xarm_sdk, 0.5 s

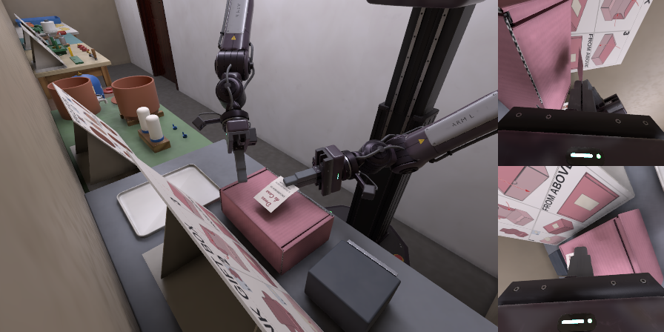R 599 -46 133, 36 64 -68, -33 -60 -73, 0. L 524 32 127, 91 -40 -15, 16 0 99, 0. Base. Camera 877 341 510, -50 -64 -59, -78 62 -2
right.set_servo_cartesian([599.1, -45.9, 133.3, -133.0, -0.2, -29.0])
right.set_gripper_position(0)
left.set_servo_cartesian([524.0, 32.3, 126.8, 98.4, 3.5, 66.7])
left.set_gripper_position(2)
base.move(0.0, 0.0, 0.0)

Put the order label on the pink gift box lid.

right.set_servo_cartesian([598.4, -44.0, 132.4, -133.1, -0.2, -29.0])
left.set_servo_cartesian([524.2, 26.3, 124.9, 98.6, 3.5, 66.7])
left.set_gripper_position(0)
base.move(0.0, -0.1, 0.0)
